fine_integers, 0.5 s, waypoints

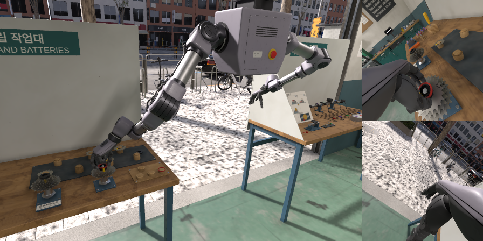R 372 -509 247, 0 0 -100, 100 0 0, 96, tips 15 -12 123, 26 105 124, 5 106 125, -16 106 122, -40 102 103. L 222 644 105, 0 2 -100, 0 -100 -2, 37, tips 16 -20 125, 23 -72 125, 5 -72 125, -12 -43 56, -28 -41 51. Base. Camera -771 770 666, 83 -46 -33, -48 -88 3
37159,-50940,24725,22214,22214,1,9600,1501,-1205,12306,2592,10542,12444,500,10633,12532,-1610,10618,12174,-3972,10202,10319,22183,64400,10536,-31227,2,-34,3710,1553,-2000,12461,2277,-7244,12532,500,-7176,12518,-1176,-4276,5577,-2782,-4051,5114,0,0,0

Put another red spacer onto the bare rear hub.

37134,-50945,24720,22214,22214,0,9600,1499,-1201,12307,2591,10539,12445,500,10631,12533,-1610,10615,12175,-3972,10200,10320,22195,64328,9715,-31227,-1,-32,2251,1557,-2222,12464,2278,-7057,12533,500,-7087,12521,-1161,-4239,5610,-2750,-4019,5135,-1,2,0
